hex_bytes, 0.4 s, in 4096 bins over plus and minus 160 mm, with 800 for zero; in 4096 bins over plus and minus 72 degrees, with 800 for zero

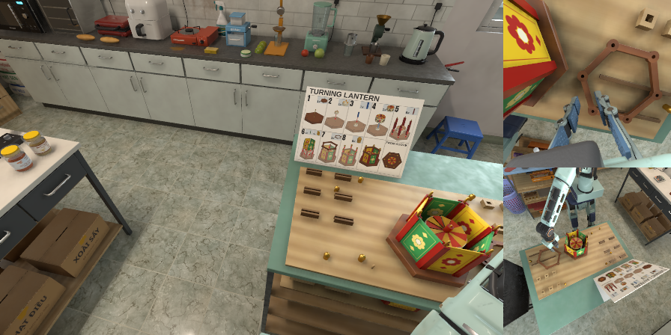R 687 650 267, 2 100 -5, 96 0 27, 34. Base. Camera 720, 0 71 71, 100 0 0

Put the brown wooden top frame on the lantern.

8118019918037F2800C0E800800800
